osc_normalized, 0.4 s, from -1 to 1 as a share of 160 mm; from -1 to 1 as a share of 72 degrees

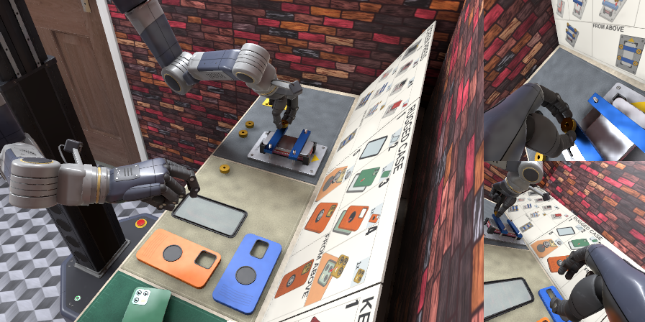R 437 -140 142, 39 35 -85, 63 56 53, 37, tips 15 20 125, 24 73 125, 6 73 125, -10 40 66, -21 39 59. L 496 264 68, 0 0 -100, -27 -96 0, 18, tips 15 -30 124, 23 -62 125, 6 -62 125, -10 -40 64, -21 -40 58. Base. Camera 755 -508 635, -34 67 -66, 91 42 -3

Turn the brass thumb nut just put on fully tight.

[0.002, -0.001, -0.001, 0.000, 0.000, 0.000, 0.23, 0.000, 0.000, 0.000, 0.000, 0.000, 0.000, 0.000, 0.000, 0.000, 0.000, 0.000, 0.000, 0.000, 0.000, 0.000, 0.000, -0.002, -0.001, 0.000, 0.004, -0.391, 0.96, -0.007, 0.069, 0.041, 0.005, -0.028, 0.018, 0.003, -0.012, 0.018, 0.001, 0.001, -0.022, -0.002, 0.000, -0.018, 0.000, 0.000, 0.000]
